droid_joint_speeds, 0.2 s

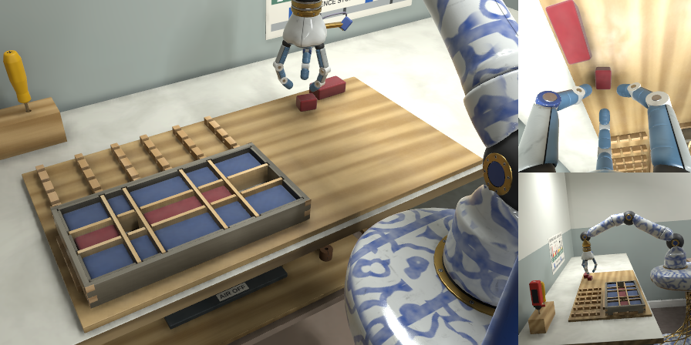R joints 14 53 11 63 -9 65 -141, 649 -90 883, -1 0 -100, -74 67 1, 43, tips 0 -30 147, 25 15 146, -25 14 146. Torso joints 506. Base. Camera -208 515 1427, 69 -40 -60, -50 -87 0

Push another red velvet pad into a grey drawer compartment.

[0.02, 0.11, 0.00, -0.07, -0.01, -0.05, -0.05, 0.70, 0.000, 0.000, 0.000, 0.000, 0.000, 0.000, 0.000, 0.000, 0.000, 0.000, 0.000, 0.000, 0.00]
